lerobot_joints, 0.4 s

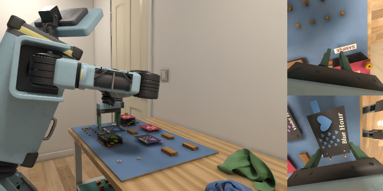R joints 106 16 -93 115 80 -88 10, 357 -4 88, 0 0 -100, -100 0 0, 87. L joints 109 42 -99 99 84 -82 31, 500 228 61, -3 6 -100, 46 89 4, 28. Torso joints 427. Base. Camera -22 -947 358, 52 85 -11, 85 -53 1
{"right_j1.pos": 105.8, "right_j2.pos": 15.6, "right_j3.pos": -93.2, "right_j4.pos": 115.5, "right_j5.pos": 79.9, "right_j6.pos": -88.4, "right_j7.pos": 10.2, "right_grip.pos": 79, "left_j1.pos": 109.3, "left_j2.pos": 42.5, "left_j3.pos": -98.7, "left_j4.pos": 99.5, "left_j5.pos": 84.0, "left_j6.pos": -82.5, "left_j7.pos": 30.5, "left_grip.pos": 26, "t1.pos": 426.6, "forward.pos": 0.0, "left.pos": 0.0, "turn_left.pos": 0.0}

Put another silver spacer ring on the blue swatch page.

{"right_j1.pos": 105.8, "right_j2.pos": 15.6, "right_j3.pos": -93.3, "right_j4.pos": 115.5, "right_j5.pos": 79.9, "right_j6.pos": -88.3, "right_j7.pos": 10.1, "right_grip.pos": 71, "left_j1.pos": 106.0, "left_j2.pos": 44.4, "left_j3.pos": -97.8, "left_j4.pos": 95.3, "left_j5.pos": 82.2, "left_j6.pos": -77.9, "left_j7.pos": 36.1, "left_grip.pos": 26, "t1.pos": 426.6, "forward.pos": 0.0, "left.pos": 0.0, "turn_left.pos": 0.0}
